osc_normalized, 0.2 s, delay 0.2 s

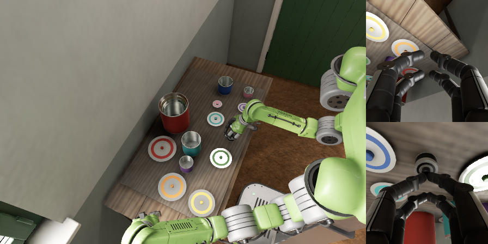R 405 -144 66, 37 8 -93, -24 97 -1, 0, tips 18 -7 146, 18 8 147, -18 4 145, -18 -5 145. L 518 421 245, 25 -28 -93, 75 67 0, 8, tips 18 12 146, 18 -12 147, -18 -11 146, -18 11 146. Base. Camera 281 491 1167, 29 -46 -84, -90 -44 -6

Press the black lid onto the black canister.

[0.013, -0.001, 0.086, 0.000, 0.000, 0.000, 1.00, 0.000, 0.000, 0.000, 0.000, 0.000, 0.000, 0.000, 0.000, 0.000, 0.000, 0.000, 0.000, 0.009, -0.001, -0.004, 0.000, 0.000, 0.000, 0.87, 0.000, 0.000, 0.000, 0.000, 0.000, 0.000, 0.000, 0.000, 0.000, 0.000, 0.000, 0.000, 0.000, 0.000, 0.000]
